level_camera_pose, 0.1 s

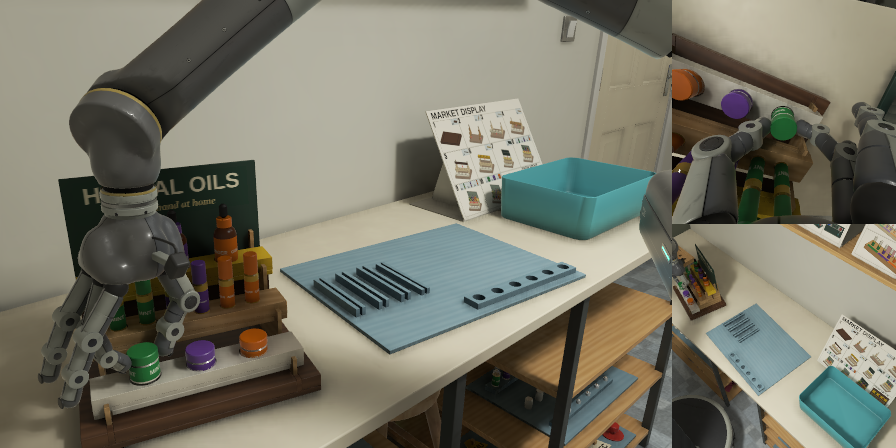R -238 372 579, -4 100 -3, -71 -5 -71, 31, tips 0 -29 175, 30 97 176, 0 25 178, -30 97 176. Base. Camera 475, 0 34 94, 100 0 0
R440593395496600497429495429031t500500500i500500500m500500500r500500500 B500500500

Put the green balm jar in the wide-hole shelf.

R440594395496600497429495429016t500511496m500482494
